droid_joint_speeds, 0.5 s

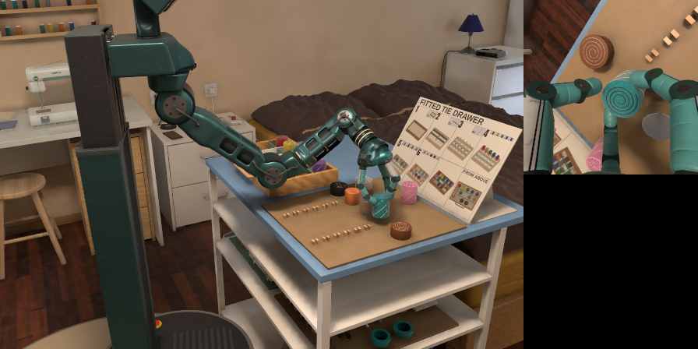R joints 0 43 85 -54 -87 -135, 638 -143 101, 19 -38 -91, -41 81 -42, 42, tips 0 -20 148, 29 17 152, -29 17 152. Torso joints 500. Base. Camera 134 -1371 724, 12 91 -39, 99 -14 -3

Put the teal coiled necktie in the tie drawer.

[-0.37, 0.02, 0.62, -0.06, -0.38, -0.49, 0.82, 0.000, 0.000, 0.000, 0.000, 0.000, 0.000, 0.000, 0.000, 0.000, 0.000, 0.000, 0.000, 0.000]
